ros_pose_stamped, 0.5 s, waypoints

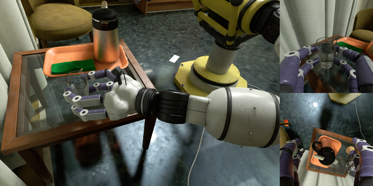R 728 0 717, 0 0 -100, -37 93 0, 202, tips 29 -117 235, 29 116 235, -29 116 235, -29 -116 235. L 994 392 500, 73 -64 -26, -66 -75 -1, 57, tips 29 41 234, 29 -41 234, -29 -38 234, -29 39 234. Camera 965 892 960, -26 -67 -70, -95 30 7
right_pose: {position: {x: 0.7283, y: 0.0003, z: 0.7170}, orientation: {x: 0.186, y: -0.982, z: -0.001, w: 0.000}}
right_gripper: {position: 0.2017}
right_thumb: {thumb_x: 0.0295, thumb_y: -0.1166, thumb_z: 0.2347}
right_index: {index_x: 0.0295, index_y: 0.1164, index_z: 0.2347}
right_middle: {middle_x: -0.0295, middle_y: 0.1164, middle_z: 0.2347}
right_ring: {ring_x: -0.0295, ring_y: -0.1164, ring_z: 0.2347}
left_pose: {position: {x: 0.9938, y: 0.3923, z: 0.5004}, orientation: {x: 0.741, y: -0.282, z: 0.571, w: 0.213}}
left_gripper: {position: 0.0570}
left_thumb: {thumb_x: 0.0295, thumb_y: 0.0414, thumb_z: 0.2338}
left_index: {index_x: 0.0295, index_y: -0.0411, index_z: 0.2342}
left_middle: {middle_x: -0.0295, middle_y: -0.0385, middle_z: 0.2339}
left_ring: {ring_x: -0.0295, ring_y: 0.0390, ring_z: 0.2336}

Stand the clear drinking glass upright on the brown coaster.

right_pose: {position: {x: 0.7280, y: 0.0000, z: 0.7173}, orientation: {x: 0.186, y: -0.982, z: 0.000, w: 0.000}}
left_pose: {position: {x: 0.8554, y: 0.3508, z: 0.4998}, orientation: {x: 0.714, y: -0.343, z: 0.552, w: 0.261}}
left_gripper: {position: 0.0420}
left_thumb: {thumb_x: 0.0295, thumb_y: 0.0117, thumb_z: 0.2235}
left_index: {index_x: 0.0295, index_y: 0.0052, index_z: 0.2166}
left_middle: {middle_x: -0.0295, middle_y: 0.0049, middle_z: 0.2172}
left_ring: {ring_x: -0.0295, ring_y: -0.0038, ring_z: 0.2171}
